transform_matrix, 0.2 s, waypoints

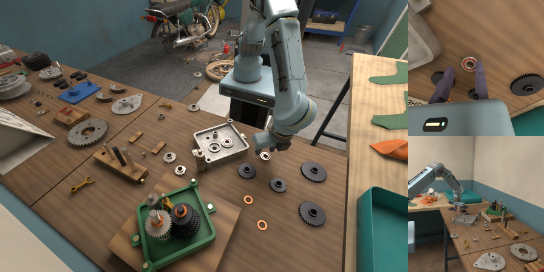R 544 259 39, -13 -12 -98, -67 75 -1, 41. Base. Camera 1006 273 538, -60 -35 -72, -48 88 -3
matrix: -0.735 -0.667 -0.126 0.544 -0.655 0.745 -0.121 0.259 0.174 -0.007 -0.985 0.039; gripper: 0.041
base: 0.000 0.000 0.000

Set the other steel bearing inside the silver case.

matrix: -0.735 -0.666 -0.128 0.545 -0.656 0.746 -0.114 0.264 0.172 0.001 -0.985 0.032
